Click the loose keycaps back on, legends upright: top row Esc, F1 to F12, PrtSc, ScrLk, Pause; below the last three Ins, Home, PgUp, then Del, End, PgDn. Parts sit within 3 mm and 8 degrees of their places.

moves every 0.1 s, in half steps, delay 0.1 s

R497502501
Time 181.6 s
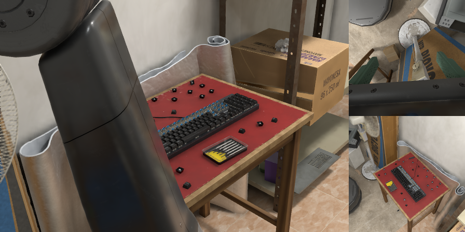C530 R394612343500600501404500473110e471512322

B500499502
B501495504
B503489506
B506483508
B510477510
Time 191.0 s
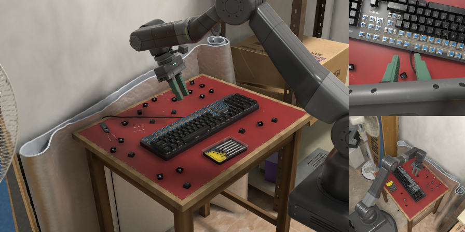C530 R497662560541589481459500409027e534573512

R474554543499454494500
R480538530501466496500
R490518515501482498500
hold
hold
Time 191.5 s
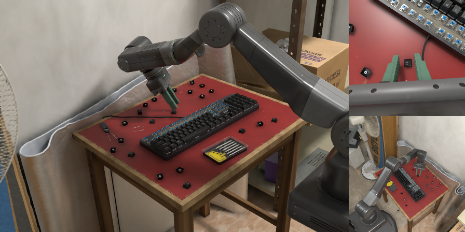C530 R492671567548587492484500401027e527584514

hold
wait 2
R501510498
R501520498499498502500
R501524498
R501520498502498501500
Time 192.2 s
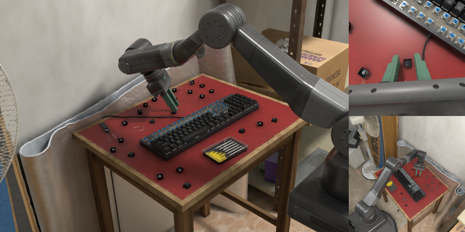C530 R492674567547588492485500401027e526584514

hold
R501502498
hold
hold
R503498499500500500486
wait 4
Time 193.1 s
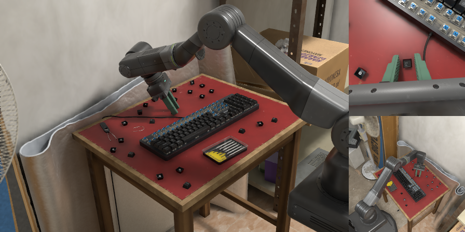C530 R492676567547588493485500401024e526585514

hold
R500496500
R500488500
R498480489500494500500
R493472474500484500500
R482466447500468500500
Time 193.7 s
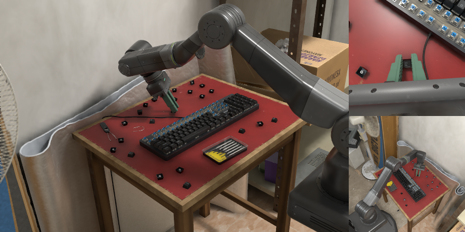C530 R491673565548588495488500401016e526582511

R472460419500452500500
R465462400500440500500
R464470395500436500500
R463482396500436500500
R465492397499436502500
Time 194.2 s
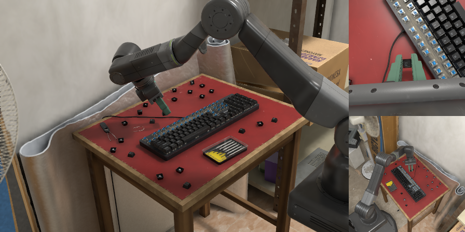C530 R483665542545588518537500407016e527568489

R471502414499446502500
R480510439500464500500
R491512467500480500500
R497506486
hold
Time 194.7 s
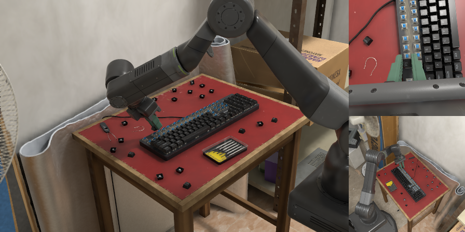C530 R477667525535588533567500426016e528565478

hold
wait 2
R503498502
hold
R503498502
hold
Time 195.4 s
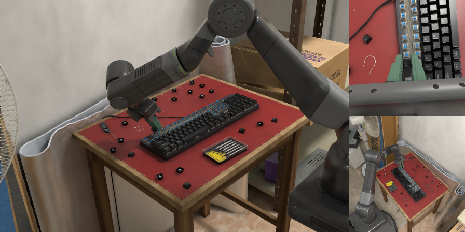C530 R477667525535588532567500426016e528565478

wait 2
R502502501
R500506500
R500510500
R500510500500498500500
R502508501
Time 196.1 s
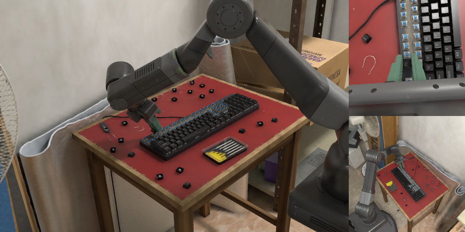C530 R476668525535588532567500426016e527566479

R503506499
hold
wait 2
R502498501500500500504
hold
R503496499
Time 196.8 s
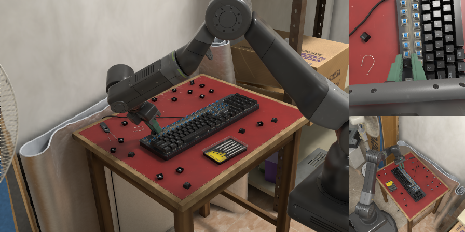C530 R476670525535588532568500427016e526566479

R503492499
R501488498
R501486498
R503488499
hold
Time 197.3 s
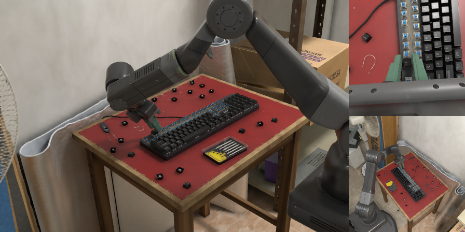C530 R476667525535588533568500427020e527565478

hold
hold
R502498501500500500480
hold
hold
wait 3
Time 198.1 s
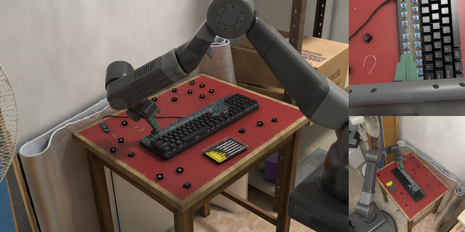C530 R476667525535588532568500427000e527565478

R503502499
R503506499
R503512499
R503518499
R502520501
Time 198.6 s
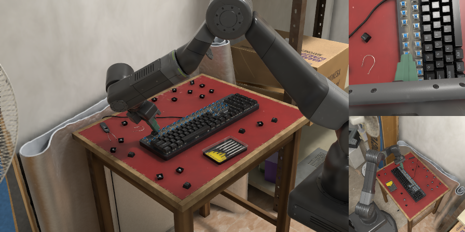C530 R476669525535588533568500427000e527566478

R502522501
R502518501
R502506501
R502496501
R502484501
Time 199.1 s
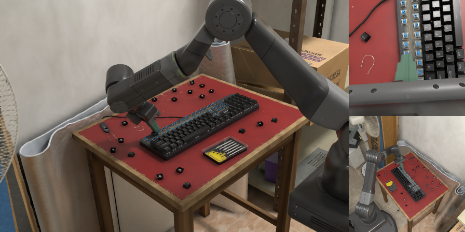C530 R476669525536588533568500427000e526566478

R503480499
hold
hold
R502498501
hold
R497494501496504507527
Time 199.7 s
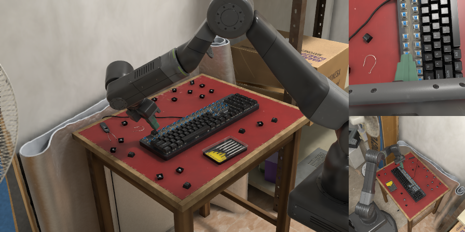C530 R476667525535588532568500427000e527565478

R487490498488510514500
R475490498481520526500
R461492498473528537500
R453494498469532547500
R449498497470532549500
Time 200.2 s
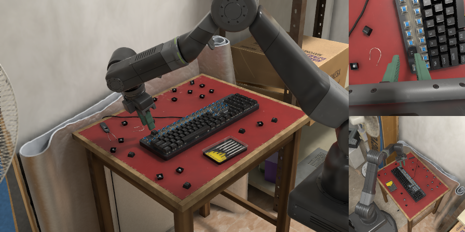C530 R468665525514599509552501415027e532562484

R450502496473532552500
R450506496476534554500
R450510496481534554500
R452514497482532556500
R458516498487530552500
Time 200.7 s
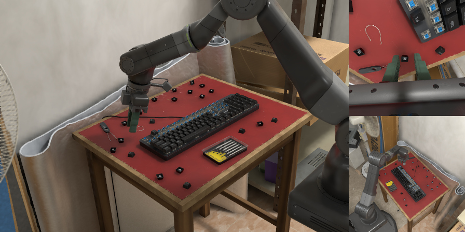C530 R454668524466594492524500403027e538558489

R468516501493524539500
R482510498496514524500
R494504498
hold
hold
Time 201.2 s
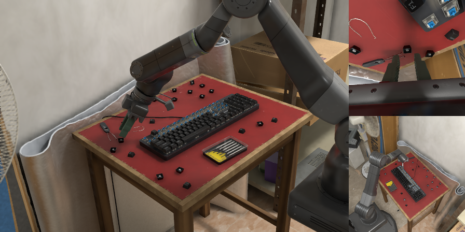C530 R449671524448585493513500401027e538558490

R503500499
hold
hold
hold
R503500499
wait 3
R501510498
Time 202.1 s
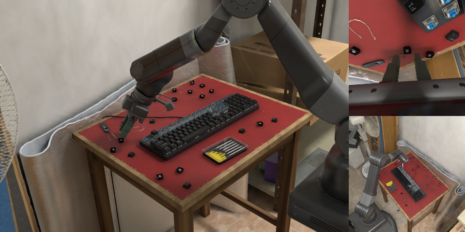C530 R449671523448585493513500401027e538558490

R501522498499498502500
R501526498500496500500
R501520498502496501500
hold
R503502499
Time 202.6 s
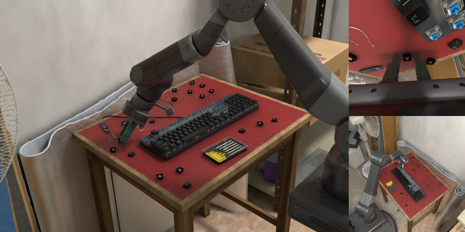C530 R449676523447585492515500401027e536560491

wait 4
R500496500
hold
hold
hold
R503498499500500500488
hold
hold
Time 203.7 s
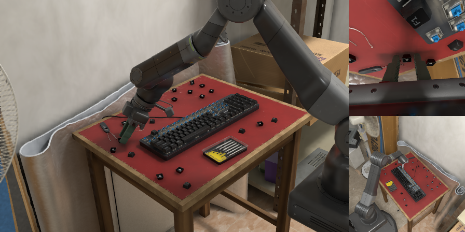C530 R449676523447585492515500401027e536560491

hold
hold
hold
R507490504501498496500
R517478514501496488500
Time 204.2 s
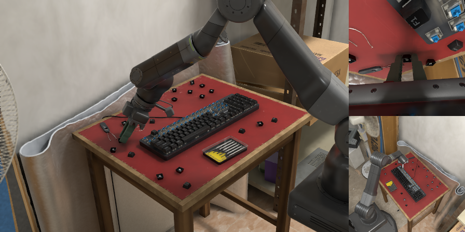C530 R449676523449585492516500401017e536560491

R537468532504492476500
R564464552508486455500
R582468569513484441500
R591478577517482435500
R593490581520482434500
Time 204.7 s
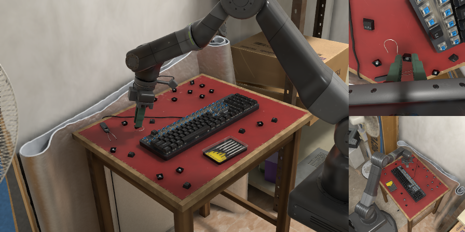C530 R466668538488599496528500404015e537560494

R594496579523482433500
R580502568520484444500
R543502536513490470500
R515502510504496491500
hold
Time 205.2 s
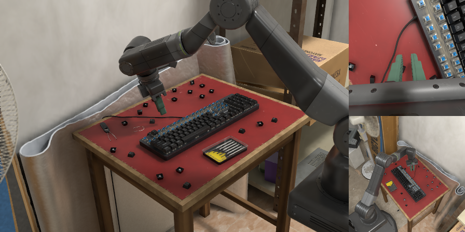C530 R481668551525596510538500407015e532567498

hold
R503498499500500500512
hold
hold
hold
hold
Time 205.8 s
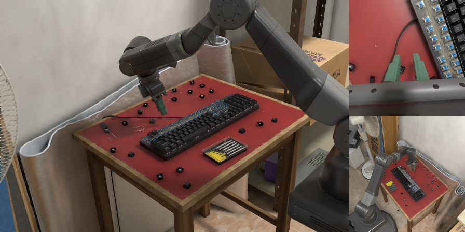C530 R481668551525596510538500407027e532567498

hold
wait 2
R498500496500486500500
R495500489500468500500
R492500483501450498500
R490500479503438499500
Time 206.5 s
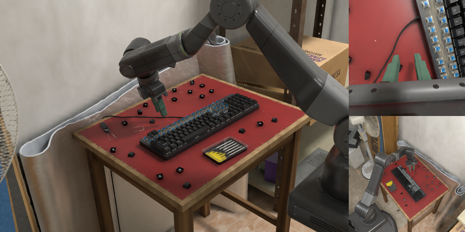C530 R480668549523596515557500418027e532565495

R488502478503432499500
R488502478503430499500
R488502478504430498500
R488502478503430499500
R488500478504430501500
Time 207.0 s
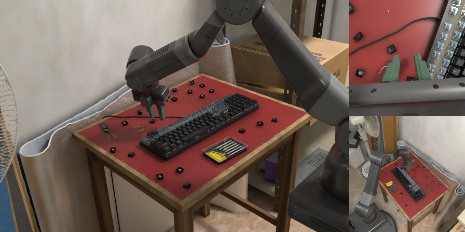C530 R476669543510595528595500468027e535560489

R490500479504430501500
R488500478504430501500
R488502478502430501500
R488502478502430501500
R490502479503430502500
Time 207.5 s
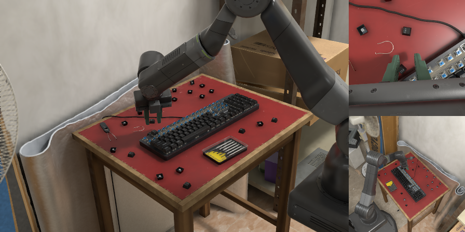C530 R472670537489595531594500533027e540555485

R490502479503430502500
R489500481503434502500
R489500483501446503500
R494500487501460503500
R499498494502478501500
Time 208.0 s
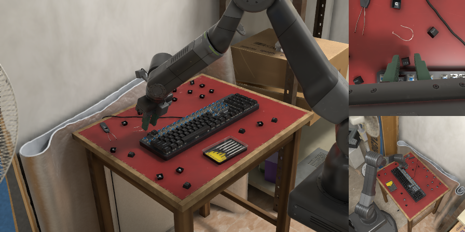C530 R469671533473594522564500577027e543553485

R501498498
hold
hold
R501508498500498500500
R501520498500496500500
R500524500500496500500
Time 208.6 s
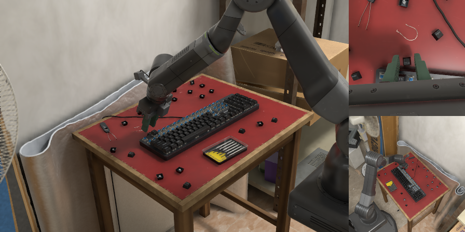C530 R469673532472594522561500580027e542553485

R500518500499496502500
R501510498
R503502499500500500500
hold
hold
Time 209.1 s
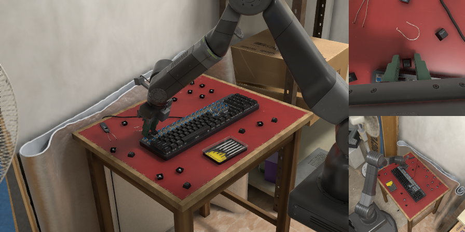C530 R469676532472594521559500580027e540555486

R501498498500500500486
hold
hold
hold
R502496501
R502490501500500500497
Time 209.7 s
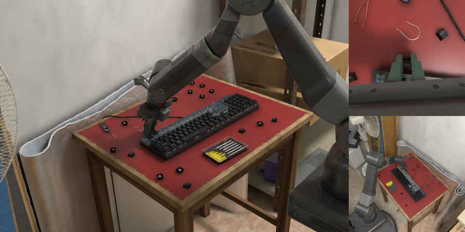C530 R469676532472594521559500580014e540555486

R504484501500502500500
R508472503499512502496
R514462507499526502508
R524456511500546500500
R533456515501562498500
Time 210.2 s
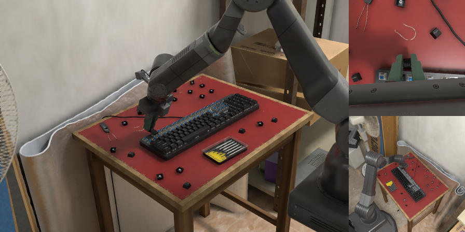C530 R471669533474594524570501572014e544551484

R537462517501568498500
R536468519500570500500
R536474519498570499500
R536478519498570499500
R536482519500570500500
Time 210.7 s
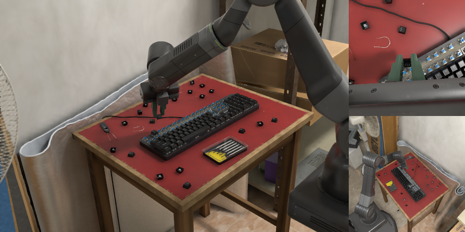C530 R480661538494594534599500516014e547549483

R536484519500570500500
R537486517500570500500
R535486516500570500500
R535488516501570498500
R536492519499570497500
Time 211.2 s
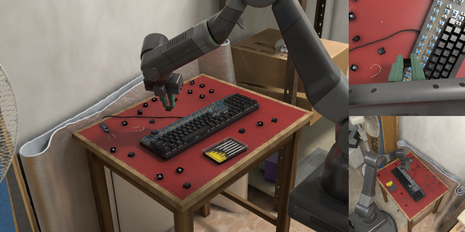C530 R489657543516594531588501453014e545551486

R536494519498570499500
R536494519500570500500
R536496519500570500500
R535498516500570500500
R535500516500570500500
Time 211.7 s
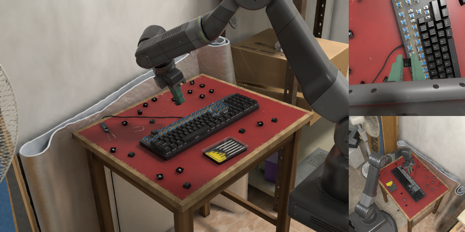C530 R498656548532594515541500409014e544555494

R536502519500570500500
R536504519498570499500
R537508517498568499500
R534510518500568500500
R534514518500570500500
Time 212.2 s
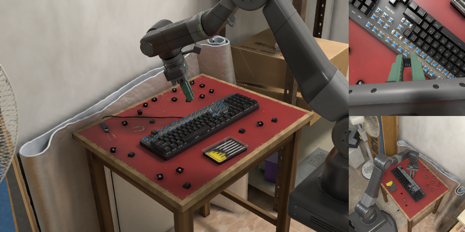C530 R507657553535593492478500402014e546557503

R534522518500570500500
R534530518500566500500
R526534512500550500500
R517534507500532500500
R509520501500516500500
